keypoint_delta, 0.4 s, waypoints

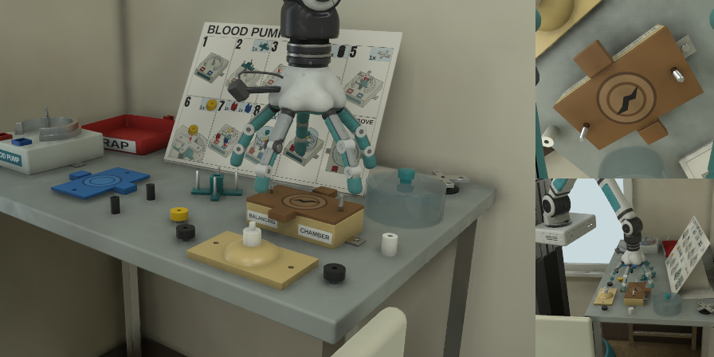R 57 248 820, 0 100 0, 59 0 81, 158, tips 0 -101 139, 97 -32 139, 60 83 139, -60 83 139, -97 -32 139. Base. Camera 337, 1 30 95, 100 -2 0

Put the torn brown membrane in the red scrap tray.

R499529501t500506503i493503505m495493505r505493505l507503505
